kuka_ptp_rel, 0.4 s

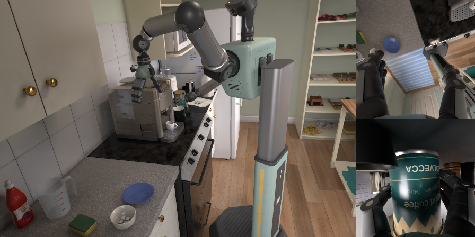R joints 58 19 -97 39 9 -39 12, 844 -305 58, 86 -32 -40, 35 94 0, 92, tips 0 -56 145, 23 53 147, 0 54 147, -23 52 147. L joints 21 135 -12 126 -74 41 -152, 313 471 437, 0 0 -100, 0 -100 0, 126, tips 0 76 145, 23 -74 147, 0 -74 147, -23 -74 147. Torso joints 927. Base. Camera -552 1174 790, 64 -65 -41, -74 -67 -9

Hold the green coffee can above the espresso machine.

R: PTP_REL {A1 2.59, A2 8.40, A3 1.56, A4 18.07, A5 -0.91, A6 -9.26, A7 -2.88}
R: GRIP(77.3)
L: PTP_REL {A1 0.29, A2 0.03, A3 -0.15, A4 0.14, A5 -0.05, A6 0.01, A7 -0.04}
